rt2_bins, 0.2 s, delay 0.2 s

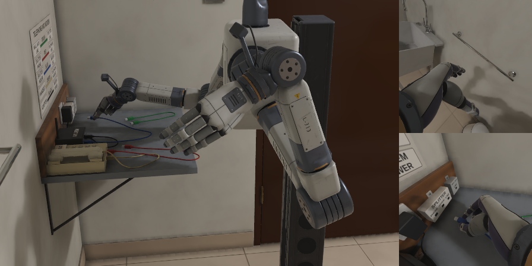R 638 -565 832, 68 11 -73, 17 -99 0, 4, tips 15 33 124, 16 59 126, 7 45 66, -10 42 59, -21 40 54. L 241 502 1167, 72 -39 -57, -43 -90 8, 96, tips 15 12 123, 21 -106 124, 4 -106 125, -13 -107 122, -28 -104 102. Base. Camera 202 1430 1499, 0 -94 -35, -100 0 -2

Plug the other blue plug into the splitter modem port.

0 142 126 127 128 128 127 255 128 130 127 129 126 127 128 128 127 128 128 128 128 129 127 128 128 128 128 128 128 0 128 128 128 128 128 128 128 128 128 128 128 128 128 128 128 128 128 128
